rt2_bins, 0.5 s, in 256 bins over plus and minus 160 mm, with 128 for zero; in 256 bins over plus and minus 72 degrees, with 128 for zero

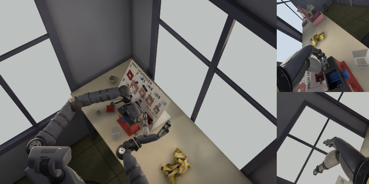R 547 -203 552, 89 39 23, 40 -92 0, 96, tips 15 -12 123, 21 106 124, 4 106 125, -13 107 122, -28 104 102. L 607 14 171, 2 0 -100, 17 99 0, 15, tips 25 -32 124, 25 -65 127, 5 -59 124, -10 -43 56, -22 -42 51. Base. Camera 68 -523 1686, 40 36 -84, 67 -74 0

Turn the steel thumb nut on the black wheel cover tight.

0 128 128 128 128 128 128 0 128 128 128 128 128 128 128 128 128 128 128 128 128 128 128 128 128 129 128 128 102 254 127 128 128 128 129 127 128 125 130 128 128 128 128 128 128 128 128 128
